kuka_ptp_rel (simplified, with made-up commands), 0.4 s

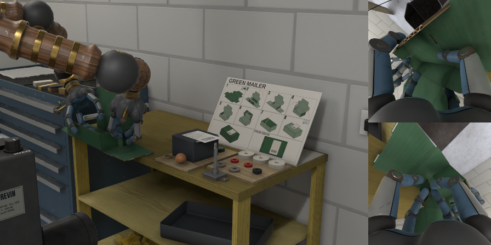R joints 41 71 -98 92 82 -62 -41, 726 -74 52, 7 40 -91, -1 92 40, 35, tips 0 -35 175, 15 0 172, 0 20 172, -15 -1 172. L joints -23 88 127 80 -67 -95 -151, 740 137 48, 4 -75 -66, -4 66 -75, 72, tips 0 41 177, 91 6 180, 0 -50 179, -65 -7 181. Torso joints 402. Base. Camera -244 -1490 573, 64 72 -27, 74 -67 0

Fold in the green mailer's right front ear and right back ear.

R: GRIP(12.3)
R: SET_thumb({thumb_x 0.0, thumb_y 4.7, thumb_z -1.1})
R: SET_index({index_x -7.7, index_y 0.0, index_z -2.8})
R: SET_middle({middle_x 0.0, middle_y -5.7, middle_z -2.5})
R: SET_ring({ring_x 8.3, ring_y 0.0, ring_z -3.6})
L: GRIP(86.3)
L: SET_thumb({thumb_x 0.0, thumb_y 8.2, thumb_z 2.0})
L: SET_index({index_x -8.2, index_y -3.2, index_z 0.2})
L: SET_ring({ring_x 0.8, ring_y -0.9, ring_z -0.1})
